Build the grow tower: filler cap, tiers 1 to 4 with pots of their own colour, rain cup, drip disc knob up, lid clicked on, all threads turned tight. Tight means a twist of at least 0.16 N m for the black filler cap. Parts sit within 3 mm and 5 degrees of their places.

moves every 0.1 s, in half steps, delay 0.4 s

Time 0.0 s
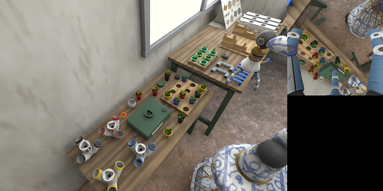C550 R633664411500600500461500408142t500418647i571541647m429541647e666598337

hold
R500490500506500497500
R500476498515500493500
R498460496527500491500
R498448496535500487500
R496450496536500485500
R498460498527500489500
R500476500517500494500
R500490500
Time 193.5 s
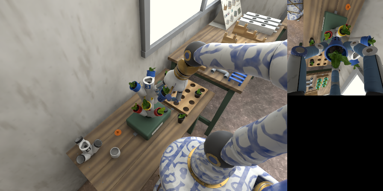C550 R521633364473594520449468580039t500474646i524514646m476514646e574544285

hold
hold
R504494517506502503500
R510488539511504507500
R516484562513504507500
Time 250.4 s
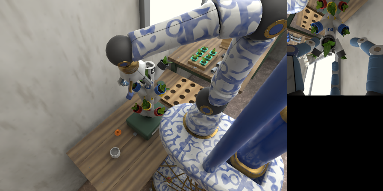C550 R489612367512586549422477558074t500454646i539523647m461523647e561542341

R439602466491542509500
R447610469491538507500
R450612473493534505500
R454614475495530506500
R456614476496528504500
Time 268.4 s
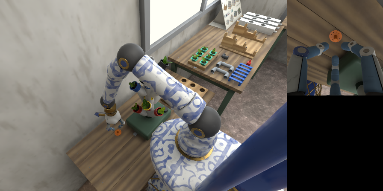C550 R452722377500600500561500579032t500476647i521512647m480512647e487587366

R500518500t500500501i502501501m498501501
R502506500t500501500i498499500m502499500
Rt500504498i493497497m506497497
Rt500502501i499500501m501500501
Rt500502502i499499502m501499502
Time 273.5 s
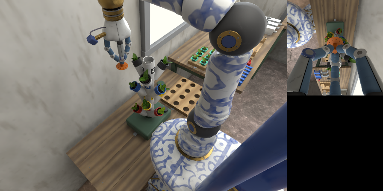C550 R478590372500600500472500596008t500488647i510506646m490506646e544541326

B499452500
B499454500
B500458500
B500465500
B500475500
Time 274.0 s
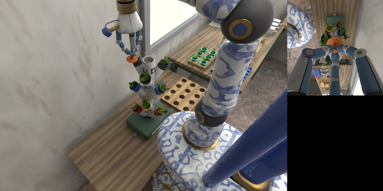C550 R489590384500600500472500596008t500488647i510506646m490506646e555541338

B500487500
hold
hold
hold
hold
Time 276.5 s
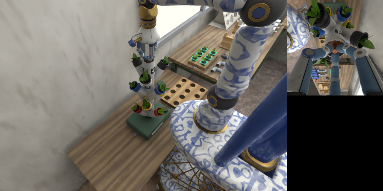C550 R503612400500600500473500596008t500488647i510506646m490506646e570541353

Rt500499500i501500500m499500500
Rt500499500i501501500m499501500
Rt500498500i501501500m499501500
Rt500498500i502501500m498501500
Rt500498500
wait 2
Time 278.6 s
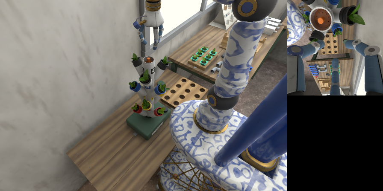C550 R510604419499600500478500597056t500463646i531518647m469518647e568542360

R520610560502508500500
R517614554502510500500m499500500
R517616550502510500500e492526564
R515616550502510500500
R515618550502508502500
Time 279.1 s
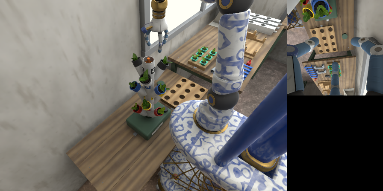C550 R518626443500600499486501599077t500453647i540523647m460523647e564545377

R513618548502508502500
R515616548502510500500
R515618548502510500500
R513618550502508500500
R513616548502508500500
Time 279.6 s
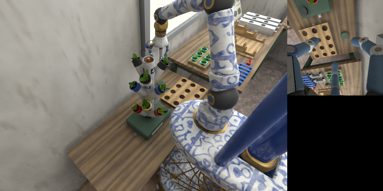C550 R522657457500600499495501600078t500453647i540523647m459523647e561554395

R513616548502510500500
R515618550502510500500e494586564
R513616548502510502500
R514614544502508502500
R510610537504508500500
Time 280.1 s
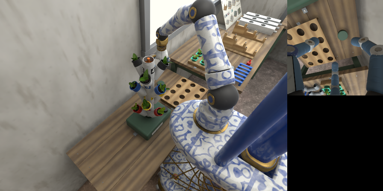C550 R527688470501600499504501600078t500453647i540523647m459523647e556571414

R506588523504506500500
R501560508502504500500
R500532502
R498510500
hold
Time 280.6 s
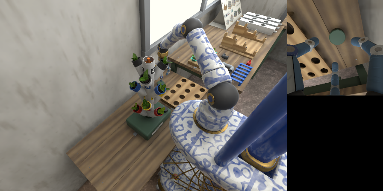C550 R531719482501600499512501599078t500453647i540523647m459523647e554596429

hold
R500518502
R500538504t500503500i498498500m503499500
R500550504i496497500m504498500
R500550502t500512498i484491497m516491497
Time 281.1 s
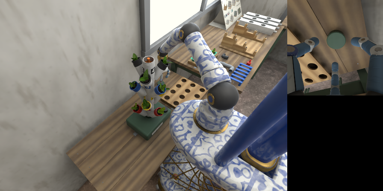C550 R531724482500600500513500599078t500453647i540523647m459523647e553603431

R500544502t500502500i497499500m503498500
R500536502i502502500m498501500
R500520500
R500508498
hold
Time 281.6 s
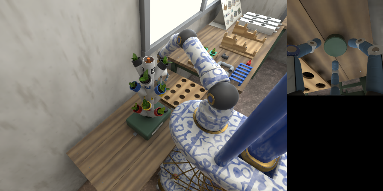C550 R531735483500600500513500599059t500460646i532518646m468518646e552611433

Rt500503500i498498500m502499500
Rt500505500i496497500m504498500
Rt500505500
Rt500505500i496498500m504498500
Rt500505500i496498500m504498500
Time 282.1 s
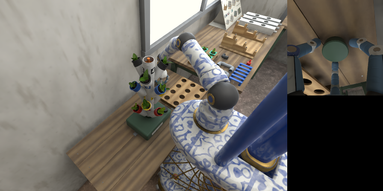C550 R531739483500600500513500599069t500457646i537521646m464521646e552616434

R500498500500502500500t500505500i496498500m504498500
Rt500501500i499500500m500499500
Rt500510497i487492496m513492496
Rt500520492i475485489m525485489
Rt500527488i467481482m533481482
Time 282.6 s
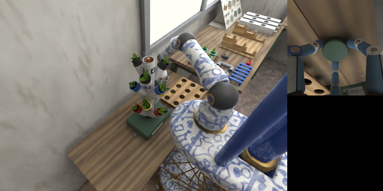C550 R531739483500600500513500599057t500464647i532518646m468519646e552616434

Rm532482483
hold
Rt500525490i468481483
hold
hold
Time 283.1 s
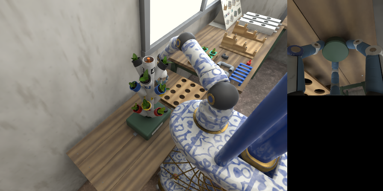C550 R531739483500600500514500599052t500467646i530517646m470517646e552616434

R500478500
R500452500
R500432498500496500500
R500418498500492500500
R502398500500486500500
R502382502500482500500e526416476
R500374500498480500500
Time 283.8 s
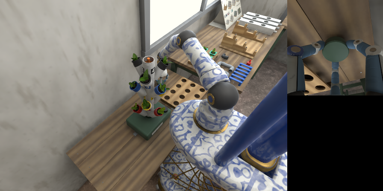C550 R531734483500600500514500599052t500467645i530517646m470518646e552611433

R500370500498480500500
R500372498498480500500
R498370496498480500500
R495372487498480500500
R492374477498480500500
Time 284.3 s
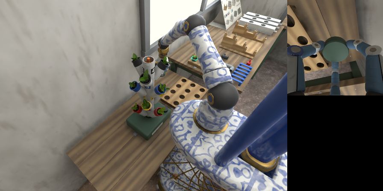C550 R531703483500600501499499600052t500467645i530517646m470518646e558585425

R488378463498480498500
R483382450498480498500
R480390438498482500500i467482483m532482483
R477398425498480500500
R472406415498480500500
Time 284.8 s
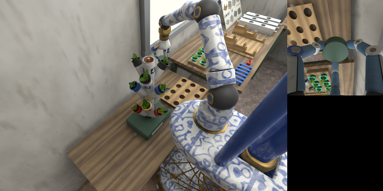C550 R530671480500600501482499598052t500467645i530517646m470518646e562570415

R469414409498480500500
R469418407498480500500
R469420405498480500500
R469420405498480500500
R467420400498480500500
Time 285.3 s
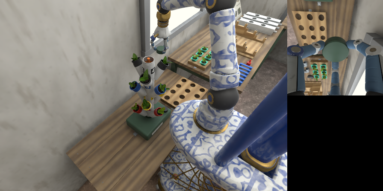C550 R524643462500600501464499593052t500467645i530518646m470518646e564554396

R467420400498480500500
R467420402498480500500
R467420402498480500500
R467422402496480500500
R469424405496480500500
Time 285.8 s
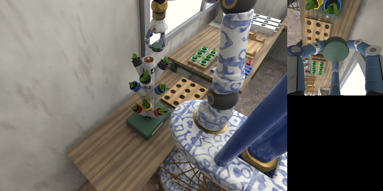C550 R516621437500600501448499585052t500467645i530518646m470518646e566544373

R470430413498482500500
R477456429498486500500
R484486454498490500500
R490498479498494500500
hold
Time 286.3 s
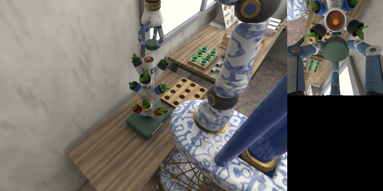C550 R508600411500600501433499574052t500467645i530518646m470518646e569542356

hold
hold
R500522500t500527489i464480480m536480480
R500544500t500528488i463480478m537480479
R500552500
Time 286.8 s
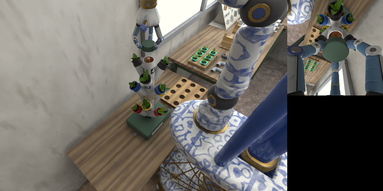C550 R504594400500600500427500568052t500467645i530518646m470518646e569541353

R500550500
R500542500
R500528500
R500518500
R500514500
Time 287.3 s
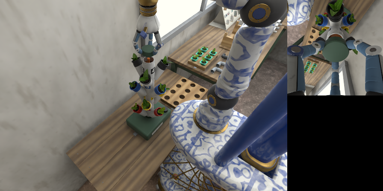C550 R504603400500600500427500568052t500468645i530518646m470518646e570541352

R500512502
R500510502
R500510500
R500510498
R500508500
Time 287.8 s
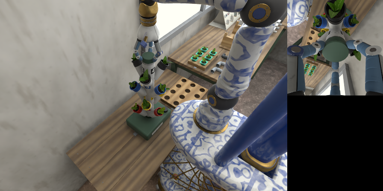C550 R504610400500600500427500568052t500468645i530518646m470518646e570541352

hold
hold
hold
R500510500
R500514500
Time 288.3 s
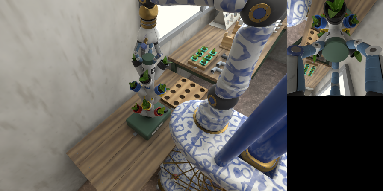C550 R504611400500600500427499568052t500468645i530518645m470518645e570541352

hold
Ri464479480m536479480
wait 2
R500506500
R500502500t500522492i472483487m528483487
Rt500508498i490494497m510494497
Rt500499500i500500501m500500501
Rt500499500i501501500m499501500
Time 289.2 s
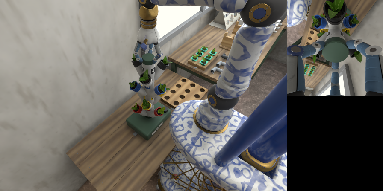C550 R504612400500600501427499568052t500468645i530518645m470518645e570541352

Rt500499500
Rt500498500i501501500m499501500
Rt500494500i504502500m496502500
Rt500493500i506503500m495503500
Ri504502500m496502500
Rt500497501
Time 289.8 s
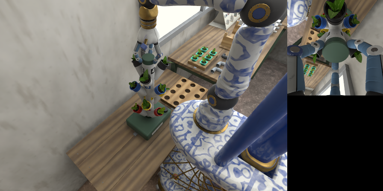C550 R504612400500600500427500568057t500465646i532519646m468519646e570541352

hold
hold
R500476500t500494500i506503500m495503500
R504450498t500488500i510506501m490506501
R517432490t500488500i511506501m489506501
R532424479i507504500e510502459
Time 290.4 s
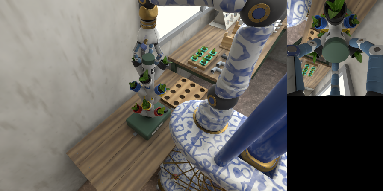C550 R504612400500600500427500568069t500457647i537521646m463522646e570541352

R554426465500500498500
R569436454
R562452460
R545468472
R521486486
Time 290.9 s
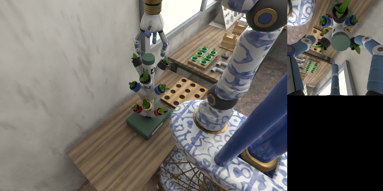C550 R509596397500600500427499568094t500445647i548528647m452528647e571542347

hold
hold
R500500502
hold
hold
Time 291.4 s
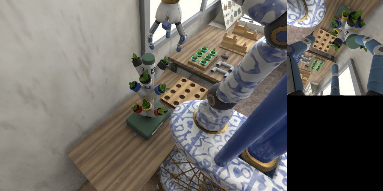C550 R520587389500600501427499568096t500444647i548528646m452528647e577544333

hold
hold
hold
hold
hold
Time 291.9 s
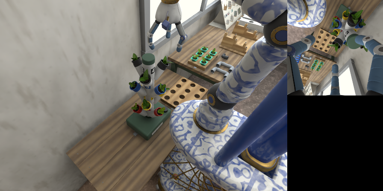C550 R520587389500600500427500568096t500444647i548528646m452528647e577544333

hold
hold
hold
hold
hold
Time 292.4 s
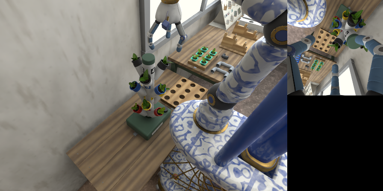C550 R520587389500600500427500568096t500444647i548528646m452528647e577544333

done
